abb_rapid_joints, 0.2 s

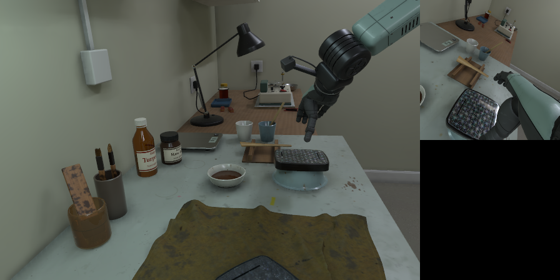R joints 47 28 77 125 -83 57 127, 461 71 138, 16 13 -98, 73 -69 3, 96, tips 14 -27 114, 21 121 114, 5 121 116, -12 122 112, -28 118 91. Camera -38 663 384, 80 -49 -33, -54 -84 -6
MoveAbsJ [46.6,27.7,77.5,124.6,-83.0,57.0,126.9], vmax, fine, tool0;
g_MoveTo 96.0;
Set_thumb [14.0,-26.8,114.1];
Set_index [21.4,121.0,114.4];
Set_middle [4.5,121.2,115.9];
Set_ring [-12.3,121.7,112.0];
Set_little [-28.4,117.9,91.4];

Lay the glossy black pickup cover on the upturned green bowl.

MoveAbsJ [56.6,23.2,87.6,122.4,-74.4,57.1,118.2], vmax, fine, tool0;
Set_thumb [15.3,-27.3,113.7];
Set_index [21.4,121.8,113.8];
Set_middle [4.5,121.7,115.5];
Set_ring [-12.3,122.3,112.0];
Set_little [-28.3,118.0,91.3];
